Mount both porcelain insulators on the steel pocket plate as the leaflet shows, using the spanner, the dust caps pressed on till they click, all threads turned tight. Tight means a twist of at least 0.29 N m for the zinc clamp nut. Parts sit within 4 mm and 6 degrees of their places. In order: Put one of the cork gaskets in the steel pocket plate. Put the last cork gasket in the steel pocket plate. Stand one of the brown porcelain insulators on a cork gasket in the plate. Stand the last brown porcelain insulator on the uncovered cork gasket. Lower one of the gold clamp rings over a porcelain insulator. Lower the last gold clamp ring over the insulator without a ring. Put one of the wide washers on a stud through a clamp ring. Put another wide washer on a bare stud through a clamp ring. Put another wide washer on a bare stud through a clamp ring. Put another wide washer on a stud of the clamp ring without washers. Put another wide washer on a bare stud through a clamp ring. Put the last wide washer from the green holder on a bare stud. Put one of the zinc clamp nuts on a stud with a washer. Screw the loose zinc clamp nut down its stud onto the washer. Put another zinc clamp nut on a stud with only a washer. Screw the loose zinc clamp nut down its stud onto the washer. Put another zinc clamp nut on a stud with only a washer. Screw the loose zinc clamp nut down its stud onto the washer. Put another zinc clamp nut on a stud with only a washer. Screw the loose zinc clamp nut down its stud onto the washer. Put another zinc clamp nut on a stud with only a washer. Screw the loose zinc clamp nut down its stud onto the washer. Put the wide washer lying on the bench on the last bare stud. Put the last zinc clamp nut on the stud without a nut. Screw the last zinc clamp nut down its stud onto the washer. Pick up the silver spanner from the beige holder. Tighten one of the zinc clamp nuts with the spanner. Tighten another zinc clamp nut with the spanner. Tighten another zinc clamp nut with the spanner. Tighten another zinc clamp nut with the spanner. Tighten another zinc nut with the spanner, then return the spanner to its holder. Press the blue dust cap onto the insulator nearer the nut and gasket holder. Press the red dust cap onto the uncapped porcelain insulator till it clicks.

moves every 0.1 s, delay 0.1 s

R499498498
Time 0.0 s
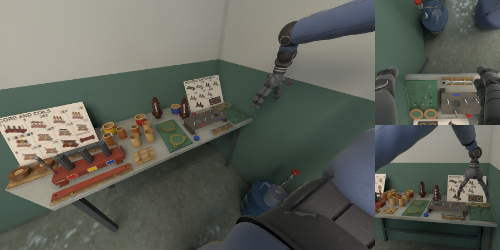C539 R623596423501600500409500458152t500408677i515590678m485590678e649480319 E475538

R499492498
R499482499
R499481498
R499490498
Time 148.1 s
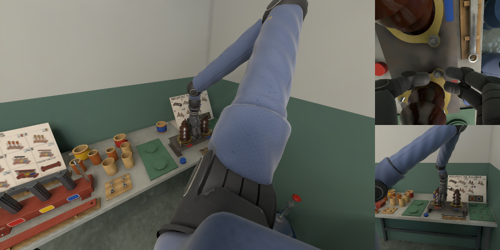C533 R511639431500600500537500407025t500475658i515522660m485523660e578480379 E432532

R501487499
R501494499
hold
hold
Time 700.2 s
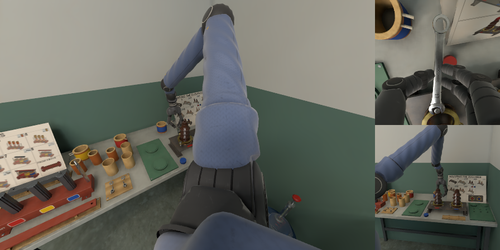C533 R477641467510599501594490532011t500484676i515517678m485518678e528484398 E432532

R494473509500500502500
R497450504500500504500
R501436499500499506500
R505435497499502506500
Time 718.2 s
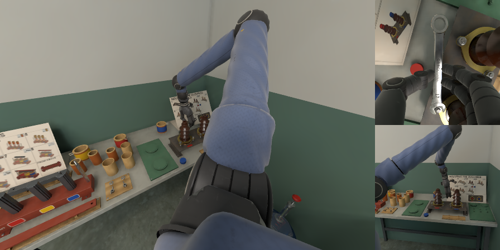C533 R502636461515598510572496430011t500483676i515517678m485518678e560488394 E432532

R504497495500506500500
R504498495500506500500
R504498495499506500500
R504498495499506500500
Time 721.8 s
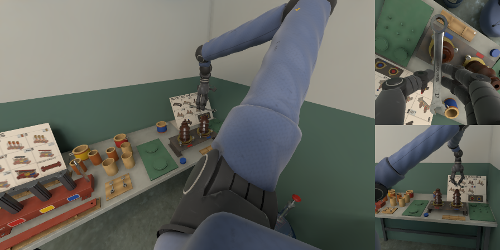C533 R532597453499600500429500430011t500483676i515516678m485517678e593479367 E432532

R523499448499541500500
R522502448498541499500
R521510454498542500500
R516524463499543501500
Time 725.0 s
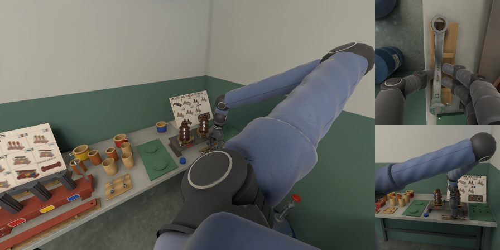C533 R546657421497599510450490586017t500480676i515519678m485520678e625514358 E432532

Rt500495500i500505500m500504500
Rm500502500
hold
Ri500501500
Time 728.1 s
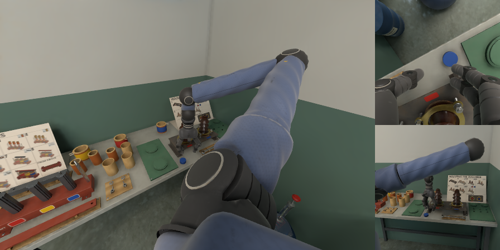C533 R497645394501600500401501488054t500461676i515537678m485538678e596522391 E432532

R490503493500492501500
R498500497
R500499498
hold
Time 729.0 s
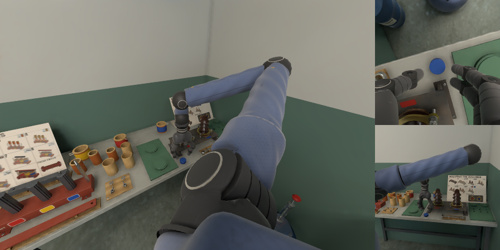C533 R493647392500600500403500478054t500461676i515537678m485538678e595525393 E432532

hold
R501503499
R501507499
R500513498
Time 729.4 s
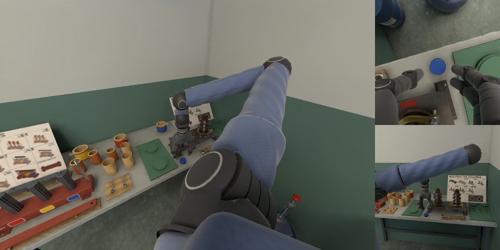C533 R493649392500600500403500478054t500461676i515537678m485538678e594525393 E432532

R499517499
R500518499
R501517499
R500512499
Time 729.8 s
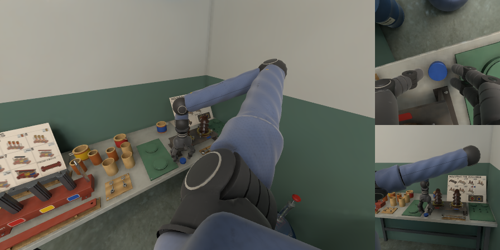C533 R493658392500600499403500478054t500461676i515537678m485538678e592527396 E432532

R500507498
R500502499
R500500499i500502500
Ri500503500
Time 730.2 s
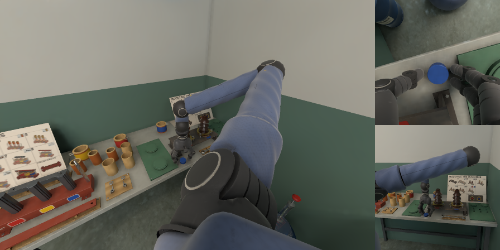C533 R493659392500600500403500478053t500461676i515535678m485537678e591528396 E432532

hold
Rt500504500i500497501m500496500
Ri500496501m500495500
Rt500505500
Rt500505500i500495500m500495500
R501500498t500505500i500494500m500495500
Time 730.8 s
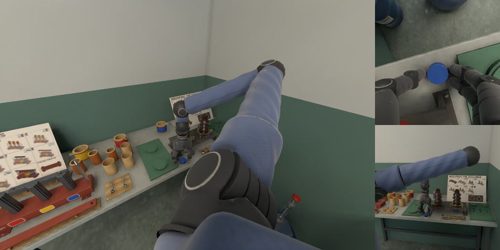C533 R493659392500600500403500478044t500466676i515533678m485532678e591528396 E432532

Rt500504500m500495500
Rt500504500i500494500m500495500
Rt500504500i500495500m500495500
Rt500499500i500494500m500495500
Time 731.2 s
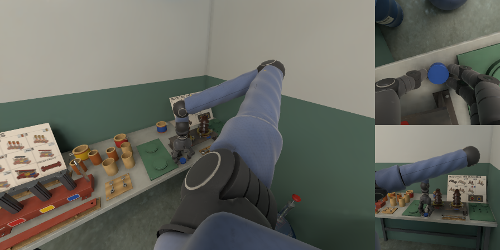C533 R493659392500600500403500478036t500469677i515528679m485527678e591528396 E432532

Rt500501500i500498500m500499500
Rt500508498i500494498m500496499
Rt500517495i500489496m500491497
Rt500521493i500485495m500486495
hold
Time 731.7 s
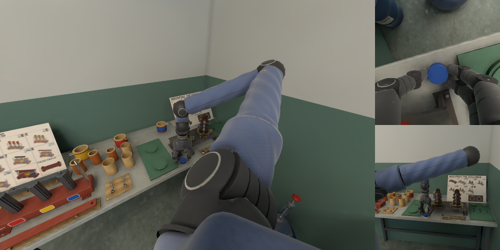C533 R493659392500600500403500478032t500471676i515527678m485525678e591528396 E432532

Ri500484495m500486496
hold
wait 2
R500495499
R501489499
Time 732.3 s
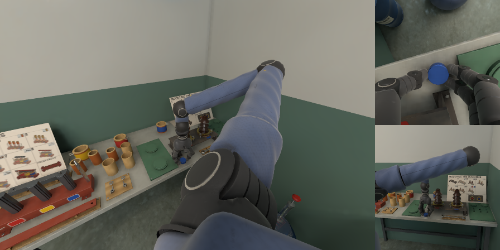C533 R493658392500600500403500478031t500471676i515526678m485525678e591528396 E432532

R501479499
R503468501
R508453507e519483482
R512441512e523479476
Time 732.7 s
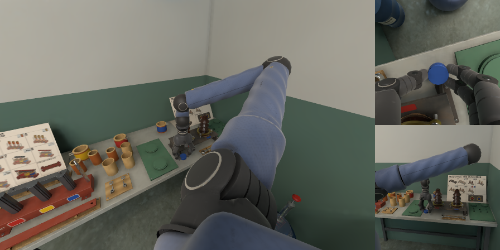C533 R495641394500600500403500478031t500471676i515526678m485525678e597522391 E432532

R515435515e524475473
R516435515e520477474
R516436516e517478476
R516438519e513478478
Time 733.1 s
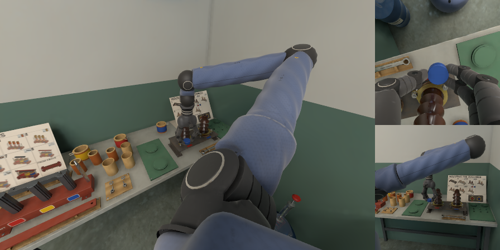C533 R501617401500600500403500478031t500471676i515526678m485525678e606512379 E432532

R520447530e510479480
R524461541
R527477552
R528491559501500500500
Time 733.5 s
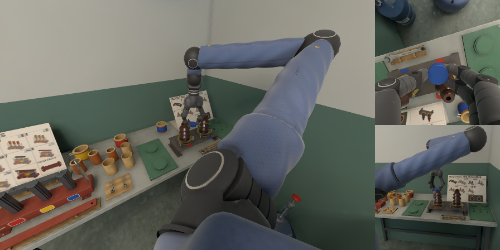C532 R513599422500600499403499478031t500471676i515526678m485525678e609503372 E432532

R528498561
R529499561
R528499560
R527498556
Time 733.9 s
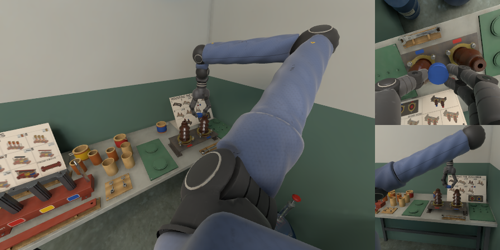C533 R524599446499600498402499478031t500471676i515526678m485525678e605501374 E432532

R521498543e485493510
R514499528e485487505
R507499513e490491503
Re496498502
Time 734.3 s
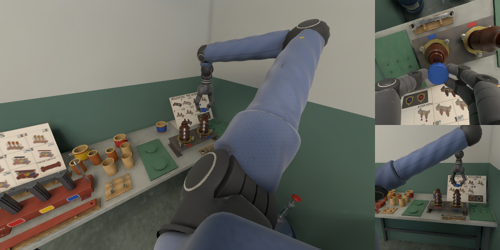C533 R530599460500600499402499478031t500471676i515526678m485525678e599497376 E432532

hold
hold
R502500496501500500500e499497499
R503502491e500492495
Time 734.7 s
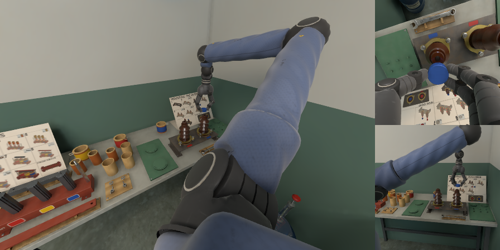C533 R531600459500600500402500478031t500471676i515526678m485525678e600495375 E432532

R504505485e500488492
R504508483e499486491
R504507489e496488494
R501505496e494493499
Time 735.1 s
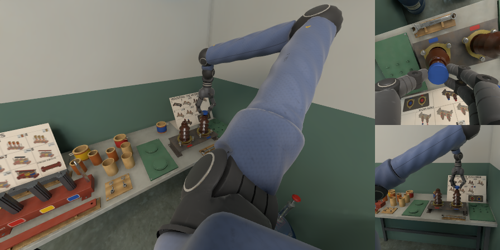C533 R532604454500600500402500478031t500471676i515526678m485525678e599489370 E432532

R501503499
R500500499
hold
hold
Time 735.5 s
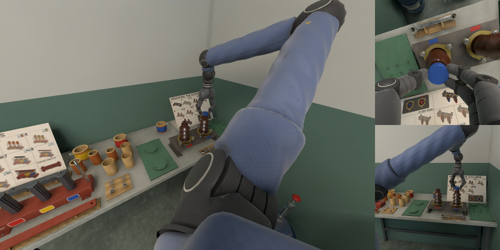C533 R532604454500600500402500478031t500471676i515526678m485525678e599488370 E432532

hold
hold
R500500499
R500502499
R500503499
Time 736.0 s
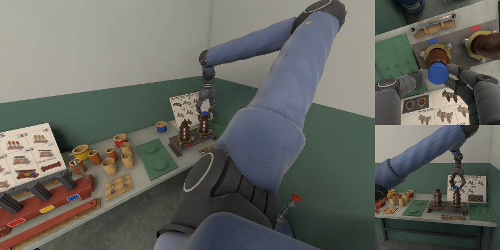C533 R532605454500600500402500478031t500471676i515526678m485525678e599488370 E432532

R500504499
R500504498
R501504498
R501504499
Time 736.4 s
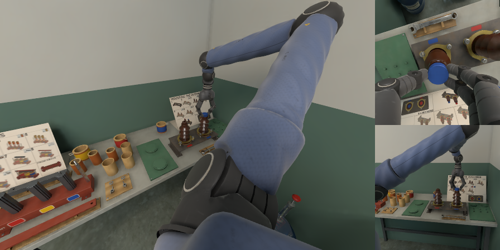C533 R532607454500600500402500478031t500471676i515526678m485525678e599489370 E432532

R500504499
R500505499
R500505499
R500507499
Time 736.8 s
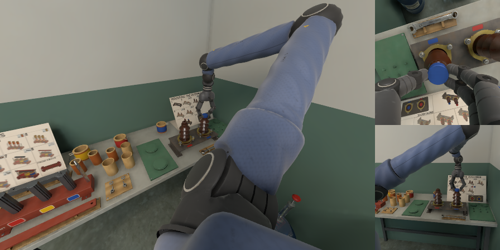C532 R532609454500600500402500478031t500472676i515526678m485524677e600490371 E432532

R500509499
R500511499
R500499500
R500499499
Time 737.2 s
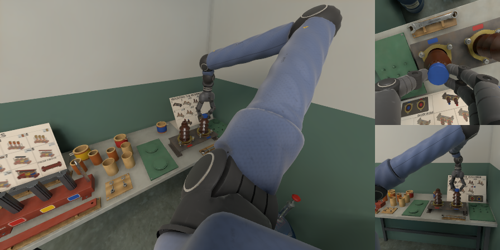C532 R532609455499600500402499478031t500472676i515527678m485525678e599490372 E432532

hold
R500500499
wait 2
R500499499
R500498499
R500498499
hold
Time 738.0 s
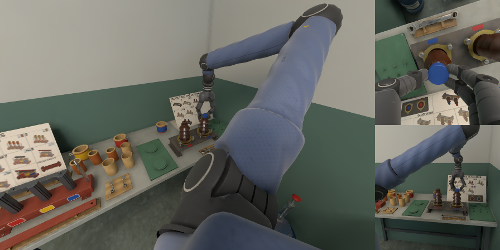C533 R532609454500600500402500478032t500472676i515527678m485525678e599490371 E432532

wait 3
Rt500509497i500492498m500493498
Rt500501500i500499500m500499500
Rt500499500i500501500m500501500
Rt500498500i500503500m500503500
Rt500497500i500504500m500504500
Rt500492500i500508500m500510500
Ri500508500m500510500
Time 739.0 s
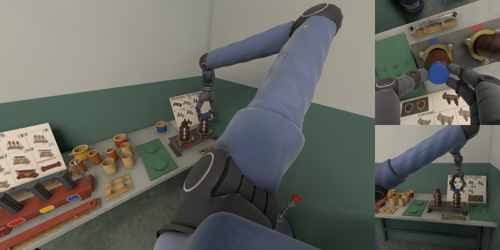C533 R532609454500600500402500478046t500465676i515534678m485533678e599490371 E432532

R500498498m500507500
hold
hold
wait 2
R500496499
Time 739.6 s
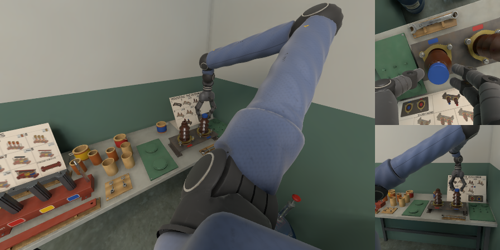C533 R532609454500600500402500478053t500462676i515538678m485537678e599490371 E432532

R500492499
R499486499
R497480499
R484475501
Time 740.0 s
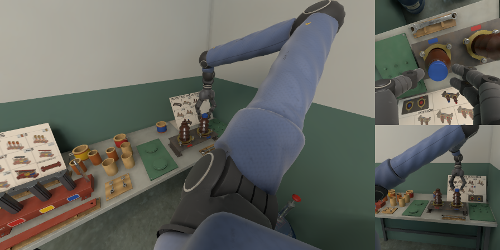C533 R531602454500600500402500478053t500461676i515538678m485537678e599487369 E432532

R464472504
R449478507
R443489508
R447507510500500499500
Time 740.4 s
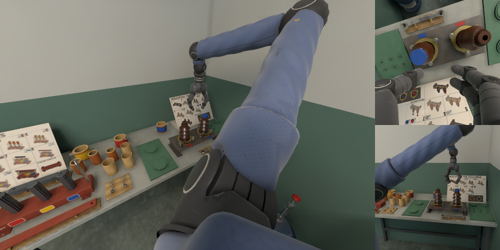C533 R509595458500600500402500478054t500461676i515538678m485537678e587486378 E432532

R457527511
R469543512
R479552511
R485554511
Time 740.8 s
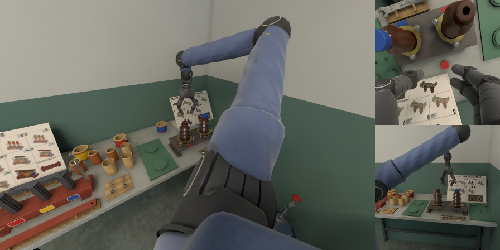C533 R497612463501600500402501478054t500461676i515538678m485537678e577498392 E432532

R486554511
R485554511
R485554511
R487546509
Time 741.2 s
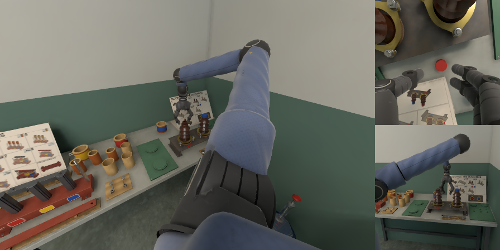C533 R489639468501600499402501478054t500461676i515538678m485537678e570514402 E432532

R492533506
R496518502
hold
R500499498
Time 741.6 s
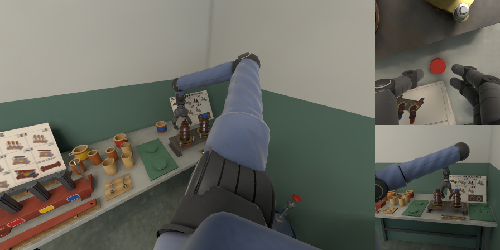C533 R488647470501600500402501478054t500461676i515538678m485537678e568522406 E432532

R500498499
hold
R501501499
R501504499
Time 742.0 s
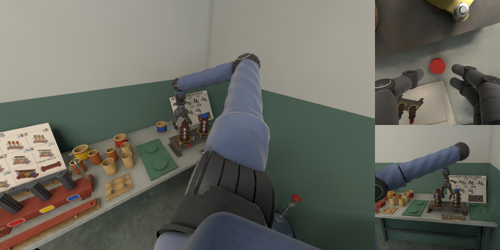C533 R488648470501600500402501478054t500461676i515538678m485537678e568522406 E432532

R500509499
R500516499
R500519499
R500519499
